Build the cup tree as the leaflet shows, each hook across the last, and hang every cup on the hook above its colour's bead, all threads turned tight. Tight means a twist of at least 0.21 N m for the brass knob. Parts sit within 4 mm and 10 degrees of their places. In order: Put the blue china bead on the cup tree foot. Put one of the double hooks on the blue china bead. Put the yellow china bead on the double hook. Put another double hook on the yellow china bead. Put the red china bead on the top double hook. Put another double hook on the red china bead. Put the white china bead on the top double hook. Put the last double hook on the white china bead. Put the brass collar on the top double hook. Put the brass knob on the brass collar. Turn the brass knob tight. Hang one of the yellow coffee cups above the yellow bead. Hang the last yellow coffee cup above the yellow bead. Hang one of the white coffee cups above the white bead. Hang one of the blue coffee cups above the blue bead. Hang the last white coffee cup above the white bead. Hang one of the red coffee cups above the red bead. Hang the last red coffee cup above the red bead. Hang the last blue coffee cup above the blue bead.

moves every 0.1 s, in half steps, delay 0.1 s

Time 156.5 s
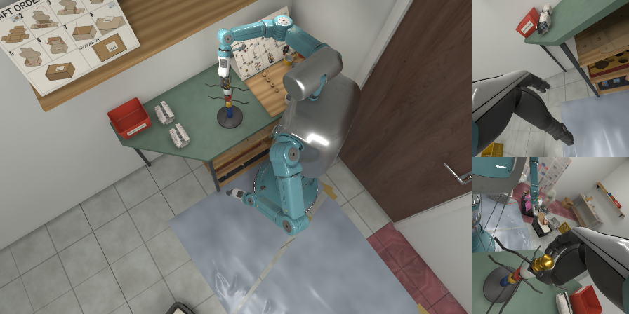C569 R474855488500600501498501400037t516521625i524573626m506573625e539815529 L488946360500600500589500454096t515512623i521394624m504394625e549852309

R500500500502386499500t500506500i500494500m500495500e417470402
R500500500502390499500
R500498500502424499500t499505500i500494500m500495500
Rt499505500i500494500m501500500
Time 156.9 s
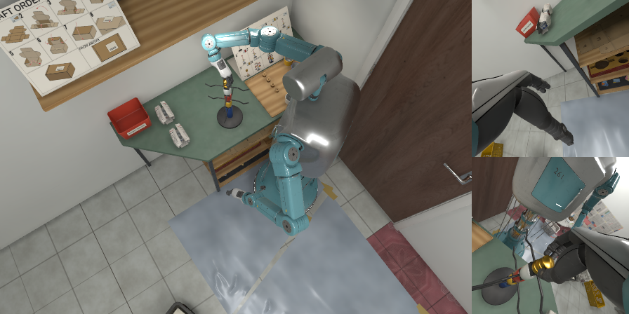C569 R474855487501600499565499424028t516525625i524568626m506568626e524810510 L488946360500600500589500454096t515512623i521394624m504394625e549852309

R501500504503492501500t499501500i500499500m500499500
Rt500507498i499497499m500497499
Rt501512496i499495498m500493497
R498500501503518501500t502517495i499492497m500491496
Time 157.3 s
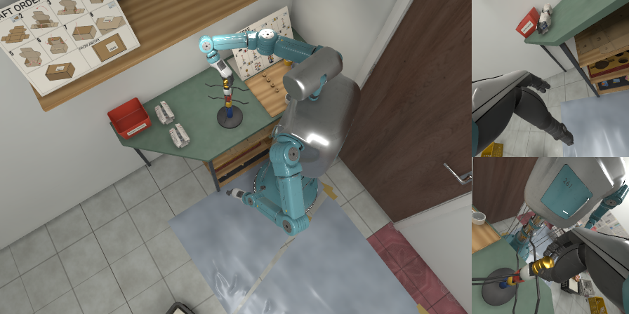C569 R475855488501600500567500426025t515527624i524566626m506568625e524810508 L488946360500600500589500454096t515512623i521394624m504394625e549852308

R498500501503560501500t502515496m500491497
R499500503501594502500t501515496i499492498e562516596
R499500503499610503500
R499500503499614503500
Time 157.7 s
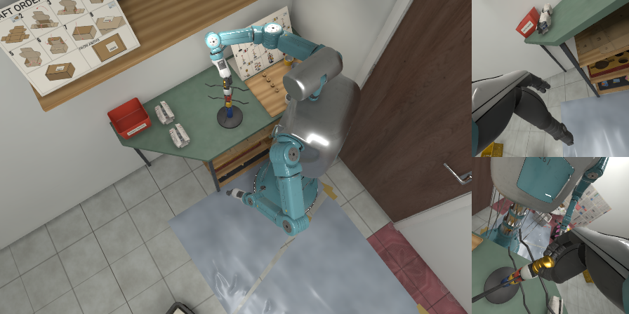C569 R475855488500600502518502402024t516528624i525566625m507568625e534813524 L489946360500600500589500454096t515512623i521394624m504394625e549852309

R499500503498616501500e584502581
R498500504498612501500
R498500504499606503500
R498500504499602503500
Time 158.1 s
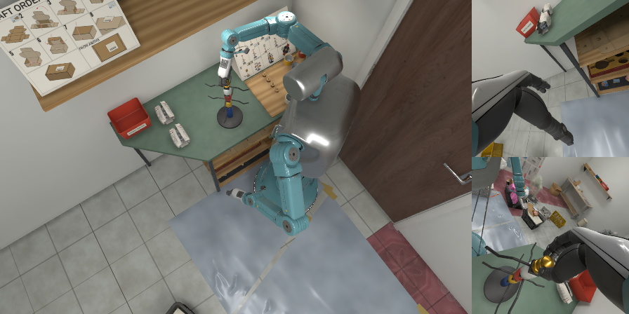C569 R475855487501600502443502418024t516528624i525566625m507568625e550812538 L489946360500600500589500454096t515512623i521394624m504394625e549852309

R498500504499598503500
R498500504499596503500e517492510
R499500506501600502500e495518496
R499500506501608502500
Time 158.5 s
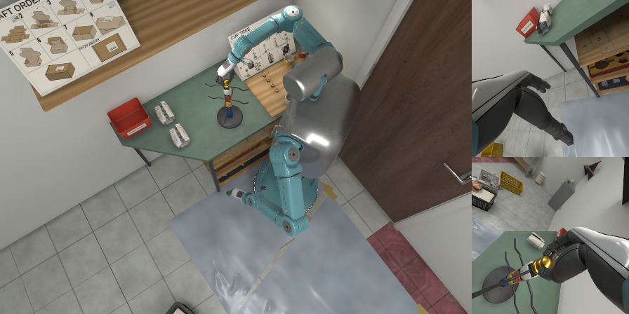C569 R475855487501600501404501474024t516528624i525566625m507568625e553810540 L488946360500600500589500454096t515512623i521394624m504394625e549852308

R497500507501612502500
R499500506501614502500t501514496
R499500506502588503500t500507498i499496499m500496499e447486461
R498500504502544503500t499500500i500501500m500501500
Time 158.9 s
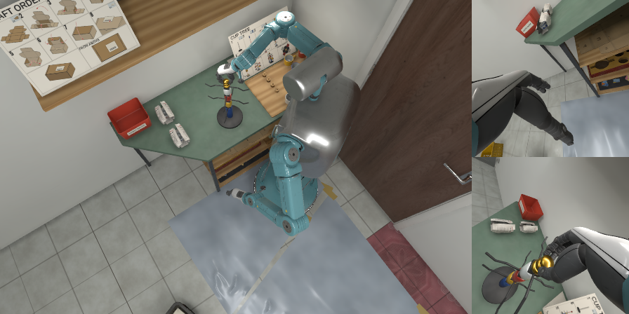C569 R474855487500600500411500545024t517527624i525566625m507567625e543811533 L488946359500600500589500454096t515512623i521394624m504394625e549852309

R498500504503484501500t499500500m500502500
R499502503502430499500t499500500i500503500m500503500
R499502503501400497500t499499500i500503500m500503500
R499500503499390498500t499498500i500504500m500504500e557502539
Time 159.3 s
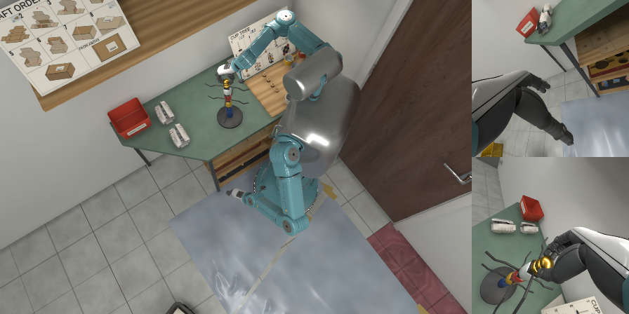C569 R474855487501600502401501511030t517525625i525569625m507570625e549810538 L489946360500600500589500454096t515512623i521394624m504394625e549852309

R498498501498392501500t499495499i500505500e537490523
R497498499498400501500t499496500
R498498501498404501500i499502500
R500500500500404500500
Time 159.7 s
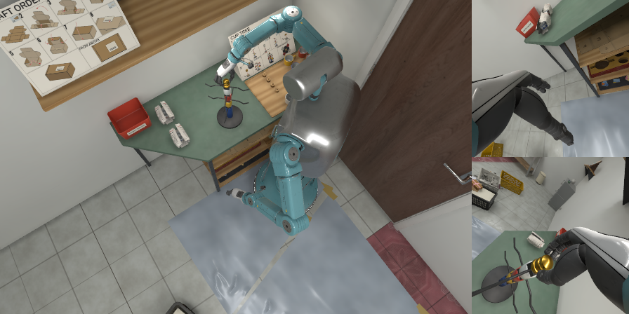C569 R474855488501600501419501442038t516520624i525573625m507573625e553810540 L489946360500600500589500454096t515512623i521394624m504394625e549852309

R498500501500402500500
R499500498499398498500
R499500498499392498500
R499500498500388500500
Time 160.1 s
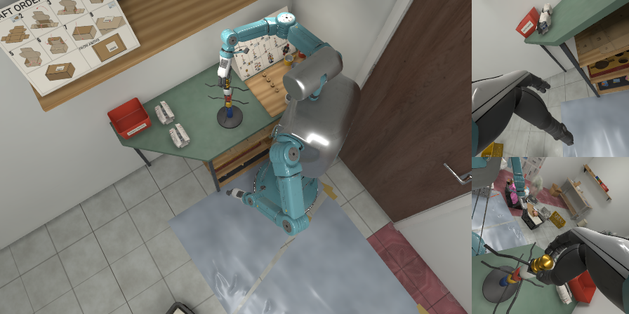C569 R474855488500600501478501402038t516520625i524573625m507573625e543814533 L488946360500600500589500454096t515512623i521394624m504394625e549852309

R499500498500386500500t500503500i500498500m500498500e417478416
R500500500502386499500t500506500i500495500m500495500
R500498500503390501500t500506500i500495500
R502498499502424499500t500506500i500495500m500495500
